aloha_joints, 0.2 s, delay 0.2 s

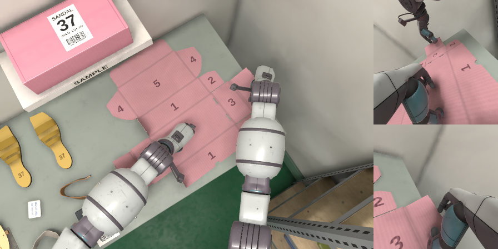R joints 35 33 24 56 4 -64 18, 644 -821 34, -4 4 -100, 61 -79 -6, 27, tips 24 26 133, 24 92 135, 8 54 93. L joints 66 -19 -92 46 51 -39 7, 612 -472 18, 13 3 -99, -39 92 -2, 39, tips 22 -18 147, 22 -101 150, 9 -55 93. Torso joints 569. Base. Camera 392 -375 1245, 21 -12 -97, -49 -87 0
[1.151, -0.333, -1.607, 0.810, 0.894, -0.679, 0.120, 0.33, 0.022, -0.018, 0.147, 0.022, -0.101, 0.150, 0.009, -0.055, 0.093, 0.606, 0.578, 0.413, 0.972, 0.074, -1.114, 0.319, 0.23, 0.024, 0.026, 0.133, 0.024, 0.092, 0.135, 0.008, 0.054, 0.093, 0.569, 0.000, 0.000, 0.000]

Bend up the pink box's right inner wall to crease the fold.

[1.135, -0.345, -1.613, 0.762, 0.897, -0.635, 0.086, 0.30, 0.019, -0.021, 0.147, 0.023, -0.099, 0.150, 0.008, -0.055, 0.093, 0.546, 0.547, 0.398, 1.114, 0.005, -1.128, 0.371, 0.20, 0.025, 0.025, 0.133, 0.025, 0.085, 0.134, 0.008, 0.054, 0.093, 0.567, 0.000, 0.000, 0.000]
